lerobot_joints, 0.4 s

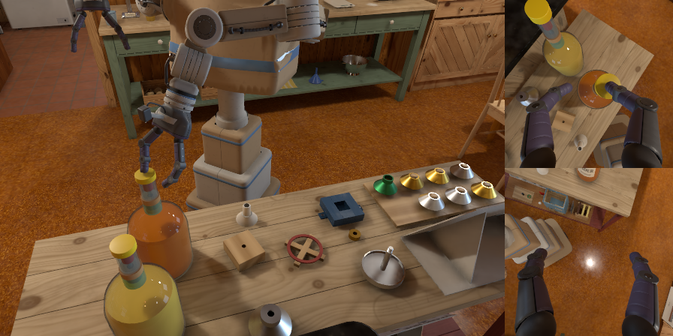R joints 5 133 28 138 -41 34 -152, 301 -262 1183, 32 29 -90, 83 -54 12, 126, tips 0 -74 146, 0 74 147. L joints 110 18 -107 70 -61 1 -134, 603 171 1081, 52 -13 -84, -18 -98 4, 51, tips 0 34 145, 0 -34 147. Torso joints 538. Base. Camera 1010 607 1549, -69 -36 -63, -46 89 1
{"right_j1.pos": 5.0, "right_j2.pos": 132.7, "right_j3.pos": 28.3, "right_j4.pos": 138.1, "right_j5.pos": -41.2, "right_j6.pos": 34.2, "right_j7.pos": -151.9, "right_grip.pos": 100, "right_thumb_x.pos": 0.0, "right_thumb_y.pos": -74.4, "right_thumb_z.pos": 146.1, "right_index_x.pos": 0.0, "right_index_y.pos": 73.6, "right_index_z.pos": 146.7, "left_j1.pos": 110.5, "left_j2.pos": 18.0, "left_j3.pos": -106.9, "left_j4.pos": 70.4, "left_j5.pos": -60.9, "left_j6.pos": 0.6, "left_j7.pos": -134.4, "left_grip.pos": 40, "left_thumb_x.pos": 0.0, "left_thumb_y.pos": 33.5, "left_thumb_z.pos": 144.8, "left_index_x.pos": 0.0, "left_index_y.pos": -33.9, "left_index_z.pos": 146.6, "t1.pos": 538.1, "forward.pos": 0.0, "left.pos": 0.0, "turn_left.pos": 0.0}

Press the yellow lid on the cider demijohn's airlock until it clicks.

{"right_j1.pos": 5.6, "right_j2.pos": 132.5, "right_j3.pos": 28.2, "right_j4.pos": 138.3, "right_j5.pos": -41.4, "right_j6.pos": 34.6, "right_j7.pos": -151.8, "right_grip.pos": 100, "right_thumb_x.pos": 0.0, "right_thumb_y.pos": -74.4, "right_thumb_z.pos": 146.1, "right_index_x.pos": 0.0, "right_index_y.pos": 73.6, "right_index_z.pos": 146.8, "left_j1.pos": 112.8, "left_j2.pos": 15.8, "left_j3.pos": -107.4, "left_j4.pos": 68.5, "left_j5.pos": -64.3, "left_j6.pos": 2.4, "left_j7.pos": -135.0, "left_grip.pos": 42, "left_thumb_x.pos": 0.0, "left_thumb_y.pos": 35.0, "left_thumb_z.pos": 147.1, "left_index_x.pos": 0.0, "left_index_y.pos": -33.8, "left_index_z.pos": 146.6, "t1.pos": 537.5, "forward.pos": 0.0, "left.pos": 0.0, "turn_left.pos": 0.0}
